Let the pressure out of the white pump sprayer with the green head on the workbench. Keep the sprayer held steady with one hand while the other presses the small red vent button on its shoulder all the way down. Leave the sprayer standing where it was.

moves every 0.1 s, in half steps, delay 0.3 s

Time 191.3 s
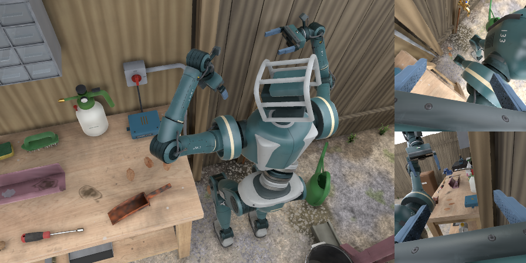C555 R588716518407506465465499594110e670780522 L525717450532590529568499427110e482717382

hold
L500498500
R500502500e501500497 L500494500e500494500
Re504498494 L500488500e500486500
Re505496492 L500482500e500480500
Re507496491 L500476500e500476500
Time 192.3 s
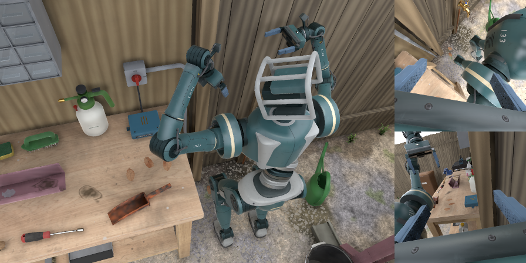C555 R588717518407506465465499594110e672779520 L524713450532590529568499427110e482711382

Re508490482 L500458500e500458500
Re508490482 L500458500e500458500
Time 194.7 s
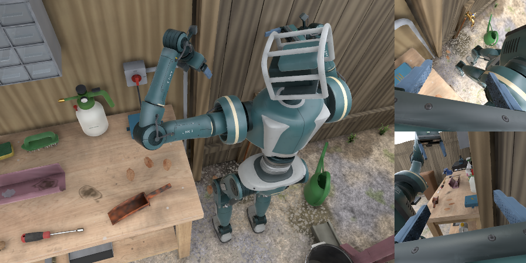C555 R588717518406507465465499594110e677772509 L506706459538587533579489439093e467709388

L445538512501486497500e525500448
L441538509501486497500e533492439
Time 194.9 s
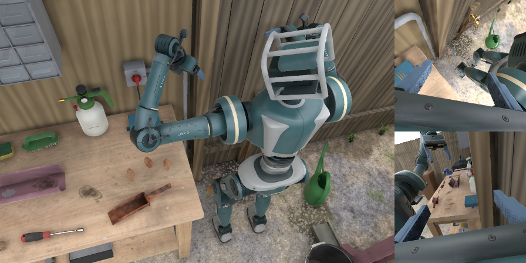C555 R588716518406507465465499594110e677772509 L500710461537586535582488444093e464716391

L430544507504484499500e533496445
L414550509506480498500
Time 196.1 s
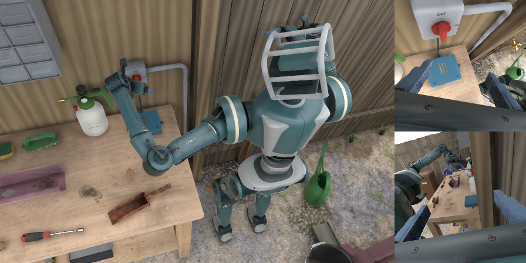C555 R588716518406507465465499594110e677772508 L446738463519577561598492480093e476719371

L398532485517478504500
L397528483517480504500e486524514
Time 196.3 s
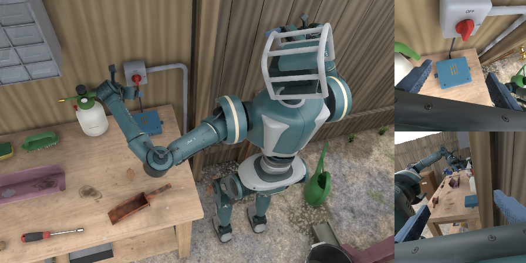C555 R588716518406507465465499594110e677771508 L435742462514574566599494487093e476720371

L401526482517482504500
L405524480517482504500
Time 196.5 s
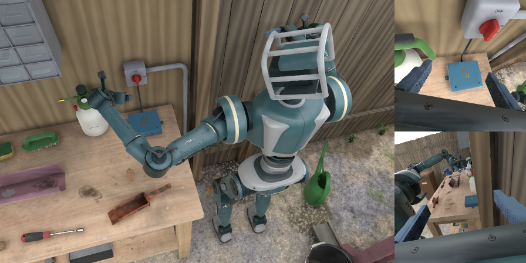C555 R588716518406507465465499594110e677771508 L424746460507570571600496494093e475721371

L414520481517482504500
L423518482515484505500
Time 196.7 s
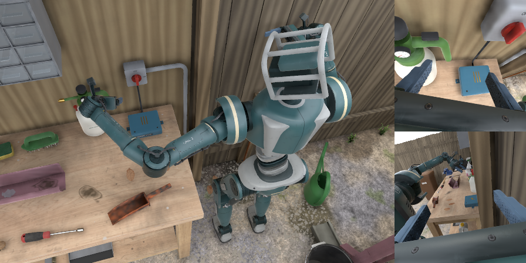C555 R588717518406507465465499594110e677772509 L413749458501565576600497501093e473724373

L434516484512488504500
L444512487510490503500
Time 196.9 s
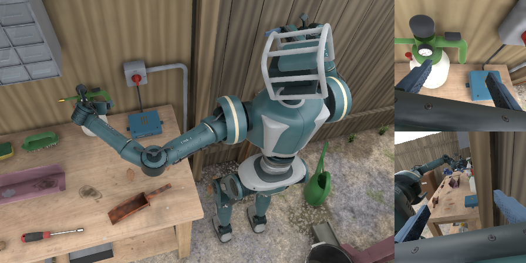C555 R588716518406507465465499594110e677772509 L403751456495560580600499507093e471726376

L455508489507492502500
L467506491505492502500
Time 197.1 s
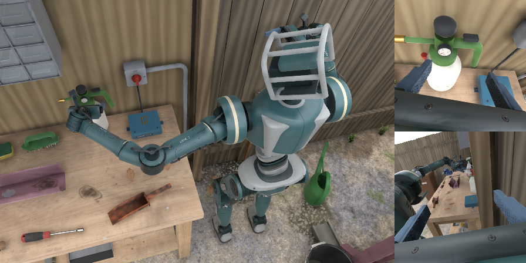C555 R588716518406507465465499594110e677772509 L396753454491556582599499512093e469728378

L482504496
L493502498503498501500
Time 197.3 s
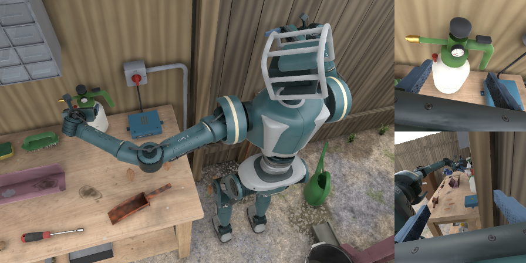C555 R588716518406507465465499594110e677772509 L391754453488554583599500515093e468728381

hold
L500500500500500500500
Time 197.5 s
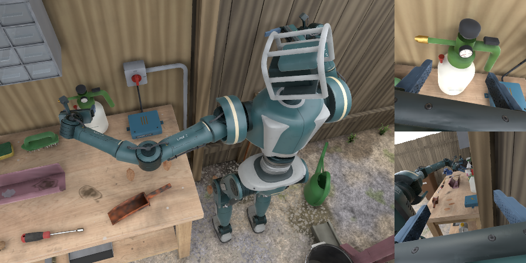C555 R588716518406507465465499594110e677772509 L388754452486553584599500517093e467729382

L501500502
L501508515
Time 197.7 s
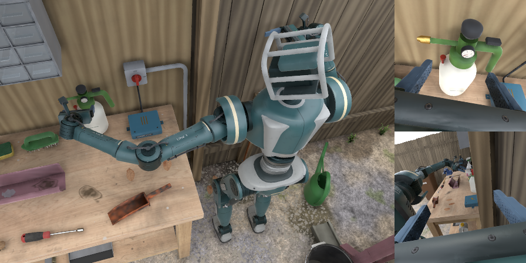C555 R588716518406507465465499594110e677772509 L388754452486552584599500517093e467729382

L499516530
L497526548
L497532559
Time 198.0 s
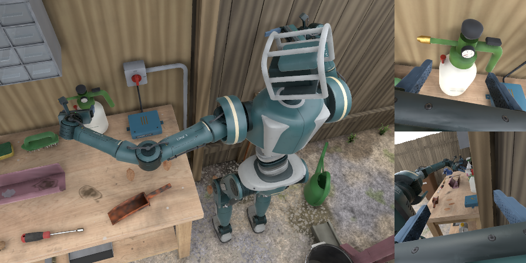C555 R588716518406507465465499594110e677772509 L388754453486552584599500517093e467729382

L497534559
L495530555
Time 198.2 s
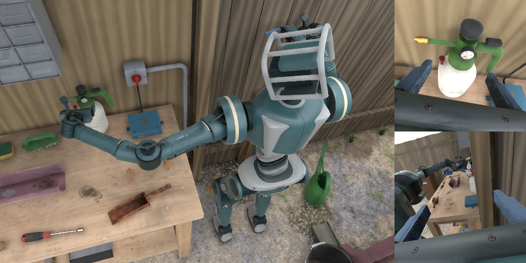C555 R588716518406507465465499594110e677772509 L388757457486552584599500517093e466729384

L494528547
L494524541
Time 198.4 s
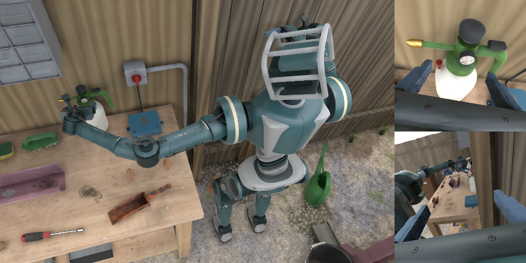C555 R588716518406507465465499594110e677772509 L388760463486552584599500516093e464730388

L494520530
L496514523
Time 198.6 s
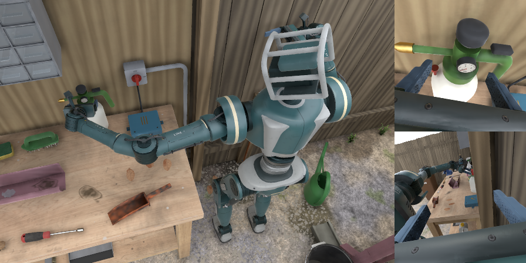C555 R588716518406507465465499594110e677772509 L387763469486552584599500517093e463730391

L499508513
hold
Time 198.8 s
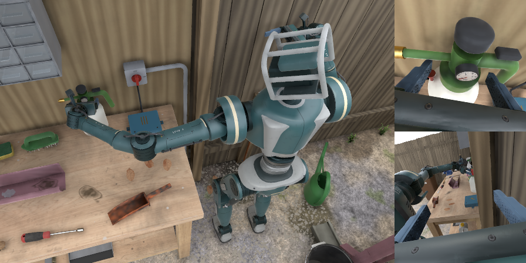C555 R588716518406507465465499594110e677772509 L387766473486552584599500517093e461730394

hold
L500500500500500500460
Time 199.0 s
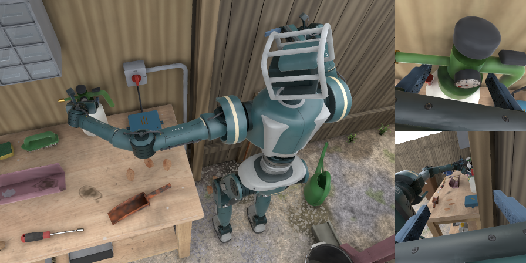C555 R588716518406507465465499594110e677772509 L386767475486552584599500517093e461730395

L500500500500500500460
L500500500500500500460
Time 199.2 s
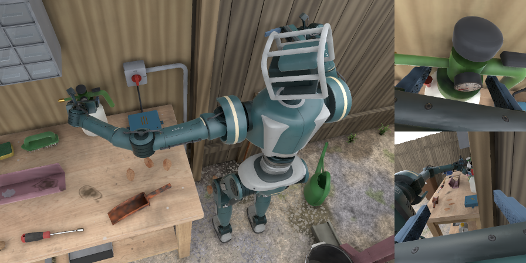C555 R588716518406507465465499594110e677772509 L386768475486552584599500517093e461730395

L500498500500500500460
L499498498500500500460
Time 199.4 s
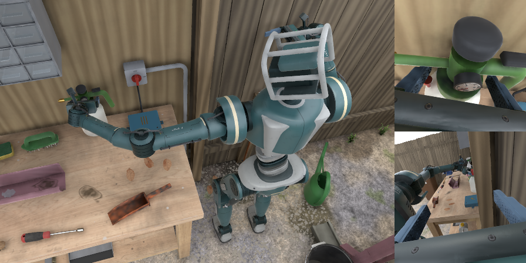C555 R588716518406507465465499594110e677772509 L386768475486552584599500517086e461730395

L499498498500500500490
L499498498500500500490
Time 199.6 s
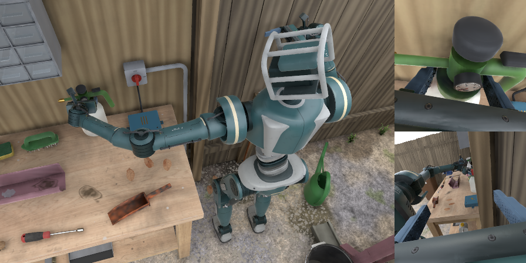C555 R588716518406507465465499594110e677772509 L386768475486552584599500517071e461730395

L499496498500500500490
L499490498
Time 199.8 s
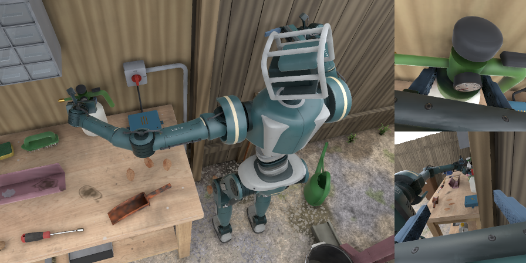C555 R588716518406507465465499594110e677772509 L386768475486552584599500517071e461730395

L500480496
L502468493500500500500
L505456492
L507456489
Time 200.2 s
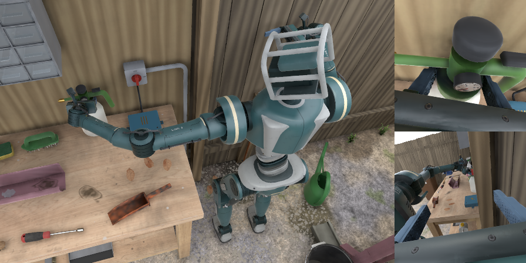C555 R588717518406507465465499594110e676772509 L386767475486553584599500516071e461730395

L506464487
hold
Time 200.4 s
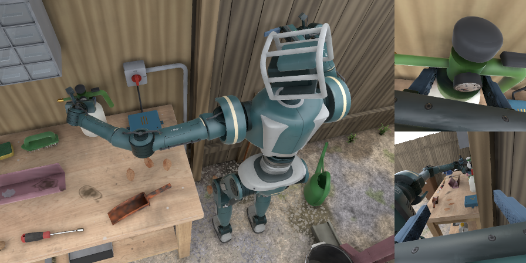C555 R588716518407507465465499594110e676772509 L386765474486554583599500516071e461730394

hold
L503490501
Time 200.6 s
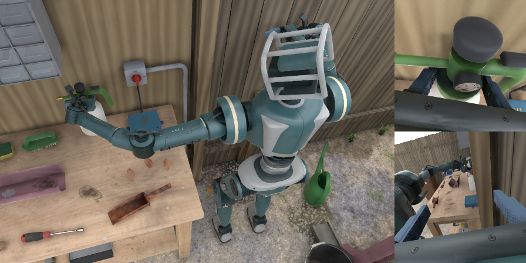C555 R588716518406507465465499594110e676772509 L386761473486554583599500516071e462729393

R502500499500500500460 L504488499
R488504492499502498460 L509476490
